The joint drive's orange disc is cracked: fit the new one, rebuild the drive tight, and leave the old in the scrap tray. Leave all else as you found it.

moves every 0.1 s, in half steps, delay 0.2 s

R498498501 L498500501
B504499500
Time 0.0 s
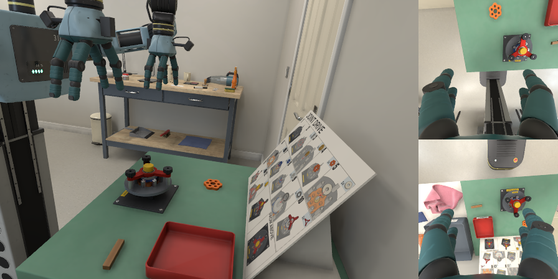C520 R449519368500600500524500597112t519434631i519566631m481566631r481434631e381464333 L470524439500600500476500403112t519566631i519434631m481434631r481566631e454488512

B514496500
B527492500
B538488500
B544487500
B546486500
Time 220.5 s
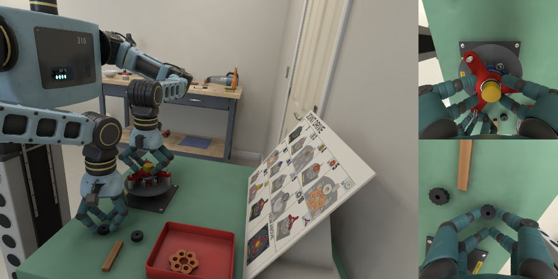C520 R452595365500600500402500481020t519482631i519518631m481508628r481495627e410512307 L467581401501600501598499480034t518527611i519476610m481477609r481526610e477527477

R499484504 L499478504r500501501
R499466504500498500500 L502464515500498500500t500499499i500498502m500498502
R504446509 L505454535500496500500
R516416527500494500500 L514448570500492500500i500499501r500500499
R533394548500492500500 L522450610499488502500
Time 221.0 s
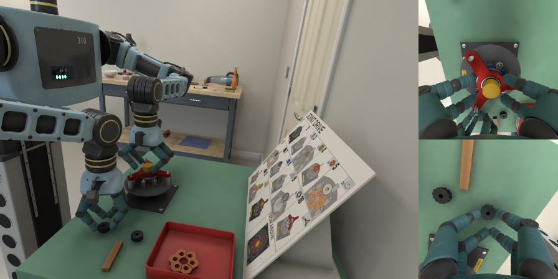C520 R452592365500600500402500481020t519482631i519518631m481508628r481495627e410512307 L467578402501600501598499480038t519528613i519474611m481474610r481528612e477526477

R555386579500490500500e583458539 L531458645499484502500
R574394603499488502500 L536468665499482502500
R588414625499488502500 L536482667499482502500
R596438636500488500500 L533494654501482502500
R593466633500488500500 L525508621501486502500
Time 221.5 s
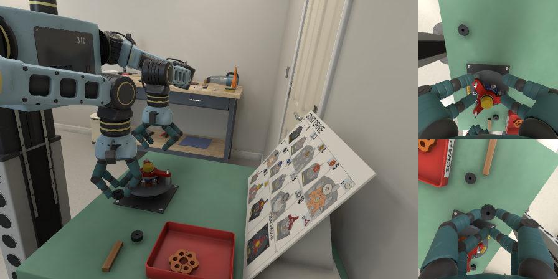C520 R460574374500600500403500476020t519482631i519518631m481508628r481495627e420505311 L472569422501600500599499488038t519527612i519473612m481472612r481527611e478522498

R586490620501488498500 L516514585
R564514592501490498500 L507514550502494501500
R542528561
R521526530
hold
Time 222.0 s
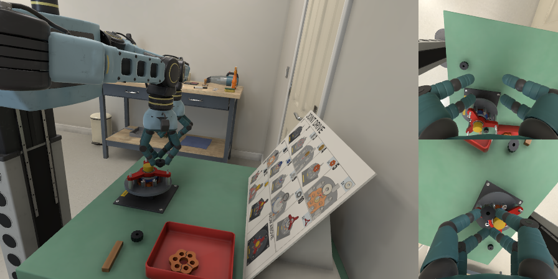C520 R478567399499600499405498468020t519482631i519518631m481508628r481495627e442504332 L478570445500600499600500497038t519527612i519473612m481472612r481527611e469520521

R501506502
hold
hold
hold
hold
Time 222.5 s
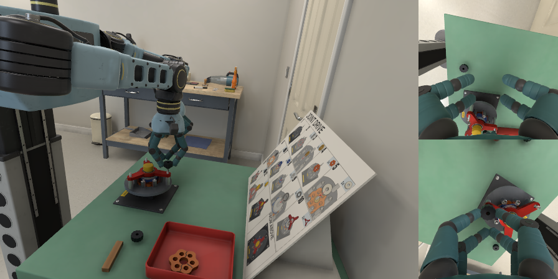C520 R481570403500600500406500467020t519482631i519518631m481508628r481495627e444505336 L478571446500600500600500498038t519527612i519473612m481472612r481527611e469520521

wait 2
R497500497 L499498498
hold
R497500497 L497500495
Rt500508498i500484494 L497500497
R497498497500498500500
hold
R498498499
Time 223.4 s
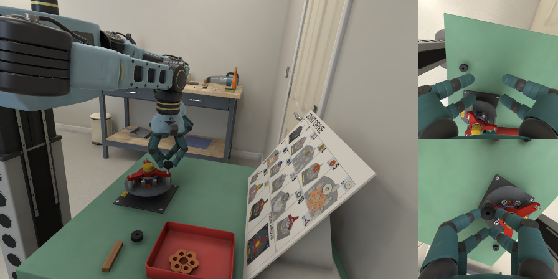C520 R481571403500600500406500467020t519482631i519518631m481508628r481495627e444505336 L478571445500600500600500498038t519527612i519473612m481472612r481527611e469520521

Lr500501501
Lt500505506i500495506m500495506r500505507
Lt500517515i500483515m500483515r500517516
Lt500530518i500470519m500470519r500530519
Lt500532512i500470514m500470514r500530514
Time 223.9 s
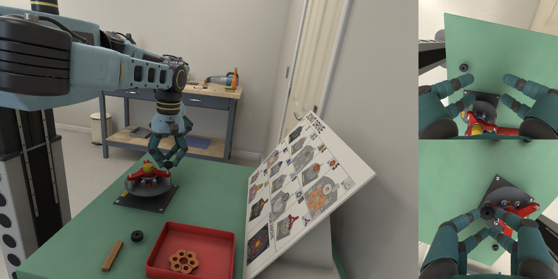C520 R481570403500600500406500466020t519481631i519517631m481508628r481495627e444505336 L478571445500600500600500498043t519530615i519470614m481470615r481530615e469520521

Lt500522505i500480507m500480507r500520507
Lt500511501i500486501m500487501r500514501
hold
Lt500501500
hold
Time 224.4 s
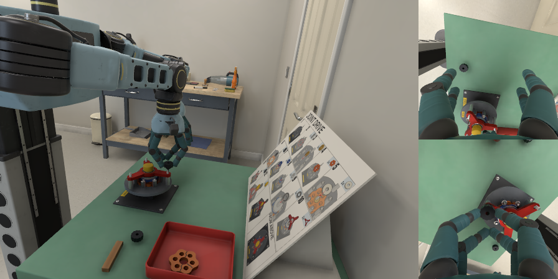C520 R481570403500600500406500466020t519481631i519517631m481508628r481495627e444505336 L478571445500600500600500498112t519566631i519437631m481437632r481563632e469520521

R496502499
R496506501
R496508501
R496510501
R496510499
R496512499
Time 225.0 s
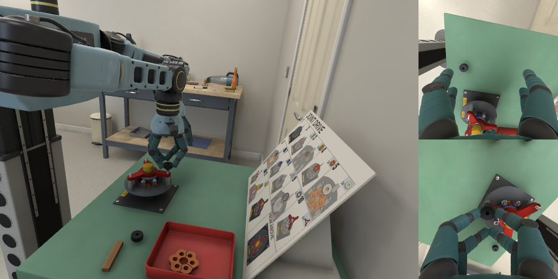C520 R480571403500600500406500466020t519481631i519517631m481508628r481495627e444506336 L478571445500600500600500498112t519566631i519434631m481434631r481567631e469520521

R496512499
R498510499
hold
hold
hold
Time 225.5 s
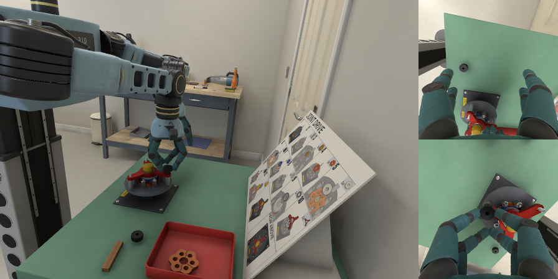C520 R480574403500600500406500466020t519481631i519517631m481508628r481495627e444507336 L478571445500600500600500498112t519566631i519434631m481434631r481567631e469520521

R506500502500548500500t500505498i500493497m500499499r500501499 L496496499t500488500i500512500m500512500r500488500
R512502501501596498500t500501500i500501500m500499500r500499500 L494494498
R519502499501636498500t500499500m500501500e504500507 L489494495t500489500i500512500m500511500
R520502495501652498500 L481500493t500490499i500511499m500510499r500491499
R520500489500656500500 L475506491t500489500i500511500m500511500r500490500
R519498484500658500500 L473510491t500489500i500512500m500511500r500489500
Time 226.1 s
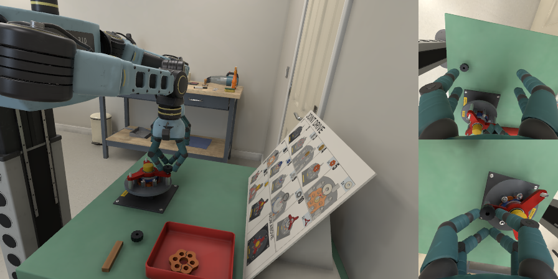C520 R482574403500600500400500504023t518480632i519519631m481509628r481494628e445507337 L477570445500600500600500498094t519555631i519445631m481445632r481556632e469520521

R515498481500656500500t500502500i500499500 L473514491t500488500i500512500m500511500r500489500
R512500478501658498500 L475516491t500489500i500512500m500511500r500489500
R506500477501656498500 L475518491t500489500i500512500m500511500r500489500
R502500478501642498500t500495500i500504500m500507501r500493501 L475518491t500488500i500512500m500511500r500489500
R499500489500562500500t500495499i500505499m500510502r500487502 L475520491t500490500i500512500m500512500r500489500
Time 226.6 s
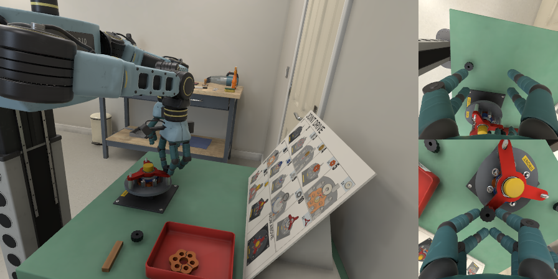C520 R486574400500600500455500589023t518479632i519519631m481509628r481494628e445508337 L473572443500600500600500498061t519538631i519460631m481460631r481542632e469522520

R497500505500468500500t500495499i500505499m500511502r500486503 L475520491t500495500i500505500m500505500r500489500
R495498517500392500500t500500499i500502500m500508502r500489503 L477520492t500497500i500505500m500506500r500495500
R492498523500354500500m500506501 L477520494i500502499m500502499r500498499
R486498521500342500500t500502500r500496501 L477520494t500494498i500507498m500508498r500494498
R480500520500340500500e504492507 L477520494t500499500i500501500m500501500r500498500
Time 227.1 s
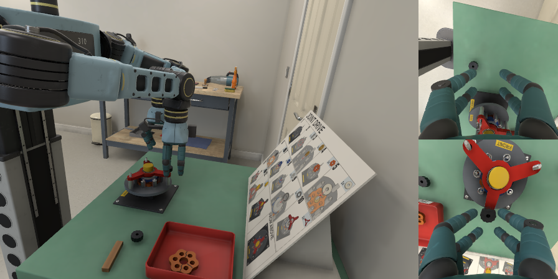C520 R486574399500600500484500599033t518475631i519524631m481519630r481481630e444509336 L468576442500600500600500498037t519526631i519473631m481472632r481528632e470524518

R477500515500340500500e501490502 L477520492m500501500r500498500
R475498510500340500500t500504500i500494500m500496500r500505500e500488500 L479520492
R474500503500340500500t500505500 L479522494
R475500500500356500500 L479522494
R487500501500436500500t500501500i500498499m500499500r500502499 L479522494
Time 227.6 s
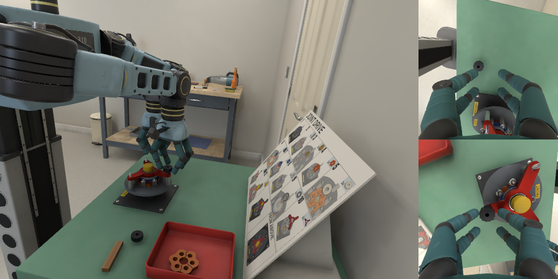C520 R483574403500600500405500532029t518477631i519523631m481522631r481478631e445507337 L464580441500600500600500498032t519524631i519475631m481475631r481525631e469526517

R502498501500530500500t500504498i500493497m500494498r500507497 L479524492
R515498500500608500500t500509497i500486495m500488496r500513495 L481524493
R519498497500644500500t500512496i500484494m500485494r500515494 L483524493
R521498491500658500500t500511496 L485522496
R518498486500660500500t500513496i500483494m500492497r500508497 L486520496
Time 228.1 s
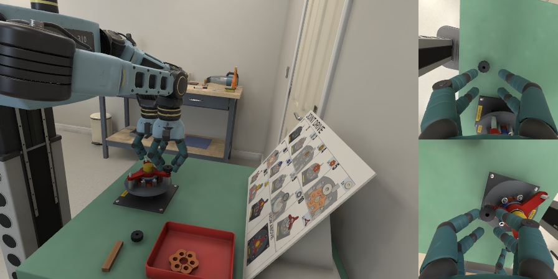C520 R482574403500600500400500501021t518480631i519517630m481515629r481487629e445507337 L461585439500600500600500498033t519524631i519475631m481475631r481525631e469529515

R515498481500660500500e497502495 L488518497
R510498478500660500500e498496493 L492514498
R506498477500662500500e493500488
R502498478498646499500t500509497i500486495m500496498r500504498e493502488
R499498489500564500500t500503499i500495498m500499499r500501499
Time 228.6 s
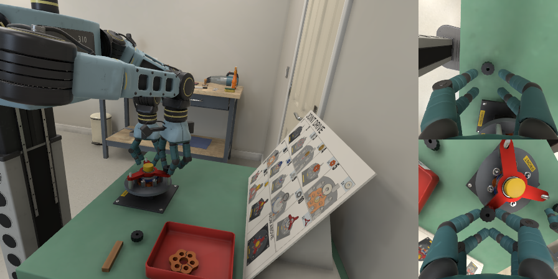C520 R486574400500600500453500588020t518482631i519517631m481507627r481495627e444508337 L459589439500600500600500498033t519524631i519475631m481475631r481525631e468531514

R495498505500470500500t500499500i500501500m500501500r500499500
R493498517500392500500t500496500i500503500m500503500r500497500
R490498522500356500500t500495500i500504500m500504500r500496500
R486498521501342498500t500497500i500503500
R482500520501340498500t500499500m500506501r500493501
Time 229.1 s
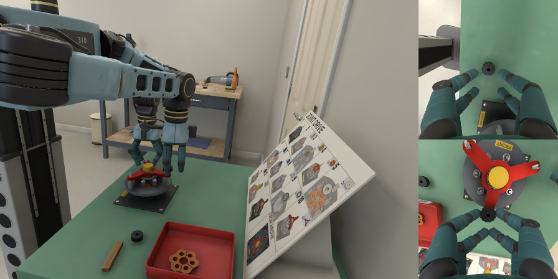C520 R486574399500600500484500599024t518480631i519520631m481509627r481493627e444508336 L458590439500600500600500498033t519524631i519475631m481475631r481525631e468531514

R477500515501340498500m500508503r500490503
R475500510500340500500t501504500i500495500m500505504r500493504
R472498503500340500500
R473498499500348500500t500504500
R480498499500388500500t500501500i500497499m500499500r500501500
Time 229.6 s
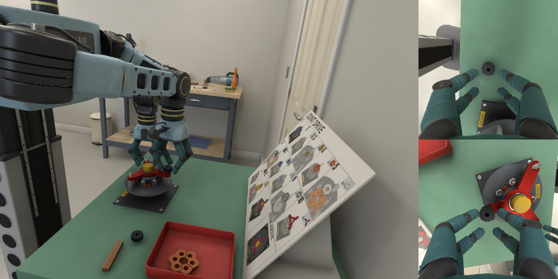C520 R483574403500600500405500533028t518478631i519522631m481517629r481484629e445508337 L459590439500600500600500498033t519524631i519475631m481475631r481525631e468531514

R487500501500434500500t500505498i500492497m500493497r500507497
R494500500t500509496i500486494m500486494r500514494
Rt500511496i500484494m500485494r500514494e501494502
Rt500508498i500489496m500493498r500506498
Rt500504499i500493498m500503502r500497502
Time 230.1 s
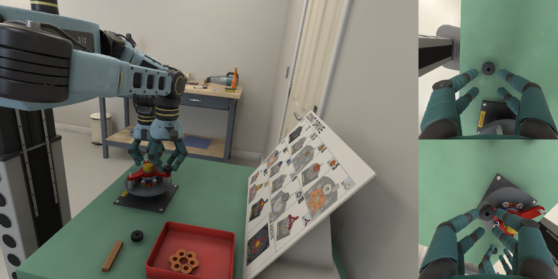C520 R480574403500600500407500463021t519480630i519518631m481512629r481488628e444507336 L458590439500600500600500498033t519524631i519475631m481475631r481525631e468531514

hold
R502498501500526500500t500504499i500494498m500504501r500497502 L498504499
R510498503500572500500m500503501r500498501 L498514499
R516498500500618500500r500498501 L498522501
R521498497498646499500r500499500 L498528501
